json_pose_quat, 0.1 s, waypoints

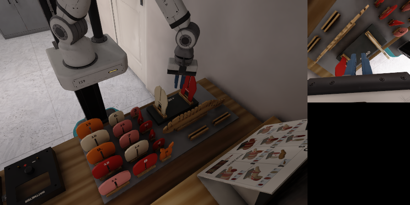R 459 296 996, 0 0 -100, -63 -78 0, 11. Base. Camera 853 -107 1495, -55 38 -74, 55 84 3
{"arm": {"position": [0.459, 0.296, 0.996], "rotation": [0.002, 0.943, -0.332, 0.000], "gripper": 0.011}, "base": [0.000, 0.000, 0.000]}

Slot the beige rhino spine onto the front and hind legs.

{"arm": {"position": [0.490, 0.324, 0.976], "rotation": [0.000, 0.885, -0.465, 0.001]}, "base": [-0.001, 0.000, 0.001]}
